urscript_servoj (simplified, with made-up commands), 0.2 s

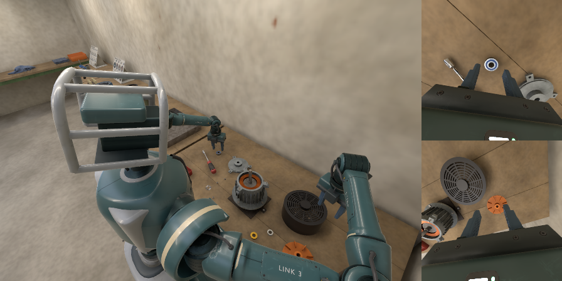R joints 89 63 -81 93 -89 98 -140, 476 -361 253, 0 1 -100, -16 -99 -1, 50. L joints 80 40 -104 60 -86 66 -133, 571 338 51, 3 -1 -100, 46 -89 2, 50. Torso joints 443. Base. Camera -29 -423 869, 46 64 -61, 76 -64 -10
right: servoj([1.5562, 1.0976, -1.4184, 1.6257, -1.5619, 1.7029, -2.4508])
right: rq_move(140)
left: servoj([1.3945, 0.7018, -1.8218, 1.0399, -1.5050, 1.1535, -2.3198])
left: rq_move(138)
set_torso([0.443])
set_base([0.000, 0.000, 0.0000])

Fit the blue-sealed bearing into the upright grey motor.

left: servoj([1.3785, 0.6804, -1.8154, 0.9968, -1.4913, 1.1649, -2.4319])
